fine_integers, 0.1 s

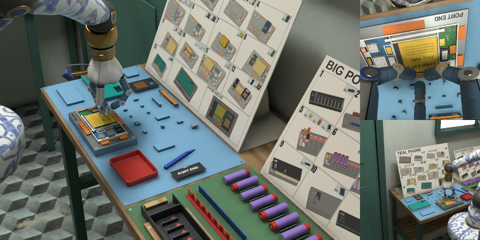R 407 -117 53, 0 0 -100, 79 61 0, 14, tips 0 -15 133, 13 7 133, -13 8 133. Base. Camera -206 -1054 717, 57 62 -53, 73 -68 0
40659,-11681,5268,-13924,-28155,-18,1429,0,-1530,13253,1293,739,13264,-1319,766,13291,0,0,0

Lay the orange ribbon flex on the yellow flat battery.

43723,-12372,5111,-12057,-29002,-18,1448,0,-1527,13306,1318,754,13282,-1304,776,13274,0,-5,-1
